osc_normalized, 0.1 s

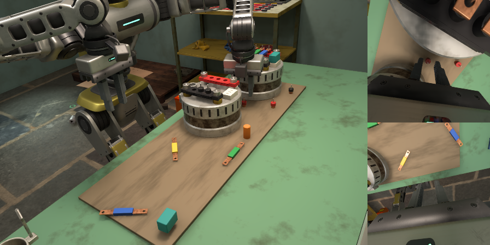R 361 -312 1035, 0 1 -100, 1 -100 -1, 30. L 470 101 902, -3 12 -99, 96 27 0, 29. Base. Camera 890 -689 1338, -56 64 -52, 79 61 -10

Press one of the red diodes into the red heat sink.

[0.001, -0.002, 0.002, 0.000, 0.000, 0.000, 0.46, 0.000, 0.000, 0.000, 0.000, 0.000, 0.000, 0.46, 0.000, 0.000, 0.000]
